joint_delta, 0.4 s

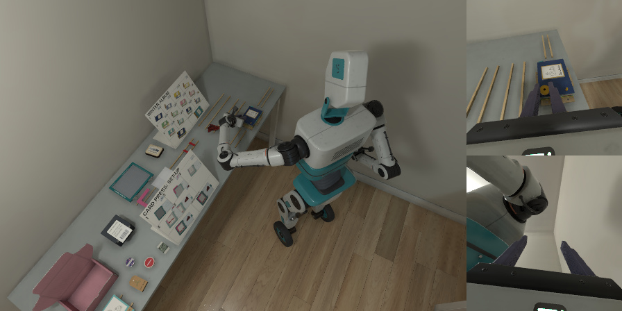R joints -57 -5 12 107 -8 108 -133, 117 -241 250, 41 18 89, 60 -79 -12, 90. L joints 55 51 -70 81 -73 39 -51, 597 178 66, 40 -65 -64, -85 -52 0, 23. Torso joints 387. Base. Camera -451 726 1487, 49 -21 -85, -48 -88 -6

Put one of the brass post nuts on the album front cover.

L489492503487506497483477 B500500500
